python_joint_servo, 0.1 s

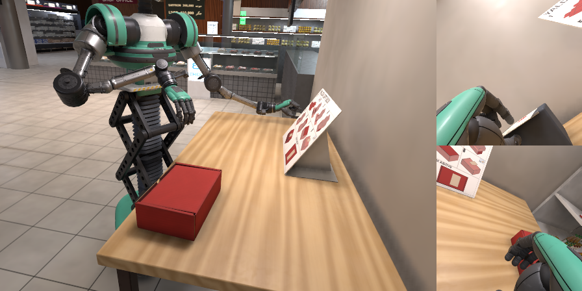R joints 28 45 -55 136 5 -91 70, 391 -112 167, 14 -1 -99, 99 -10 14, 47, tips 15 16 124, 21 77 125, 4 77 125, -13 78 121, -27 80 109. L joints 21 20 44 42 137 -38 -139, 536 631 77, 80 33 -50, -46 -19 -87, 9, tips 15 -30 124, 15 -63 126, 6 -44 74, -10 -40 66, -21 -39 60. Torso joints 333. Base. Camera 1128 -798 487, -59 71 -39, 76 65 4
right.servo_j([0.488, 0.793, -0.966, 2.371, 0.083, -1.589, 1.225])
right.gripper.move(0.047)
right.move_thumb(0.015, 0.016, 0.124)
right.move_index(0.021, 0.077, 0.125)
right.move_middle(0.004, 0.077, 0.125)
right.move_ring(-0.013, 0.078, 0.121)
right.move_little(-0.027, 0.080, 0.109)
left.servo_j([0.371, 0.353, 0.771, 0.727, 2.385, -0.661, -2.432])
left.gripper.move(0.009)
left.move_thumb(0.015, -0.030, 0.124)
left.move_index(0.015, -0.063, 0.126)
left.move_middle(0.006, -0.044, 0.074)
left.move_ring(-0.010, -0.040, 0.066)
left.move_little(-0.021, -0.039, 0.060)
torso.move(0.333)
base.move(0.000, 0.000, 0.000)

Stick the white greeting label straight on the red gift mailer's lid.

right.gripper.move(0.046)
right.move_index(0.021, 0.078, 0.125)
right.move_ring(-0.013, 0.078, 0.122)
right.move_little(-0.028, 0.079, 0.109)
left.gripper.move(0.003)
left.move_thumb(0.015, -0.034, 0.124)
left.move_index(0.016, -0.058, 0.126)
left.move_little(-0.021, -0.039, 0.059)
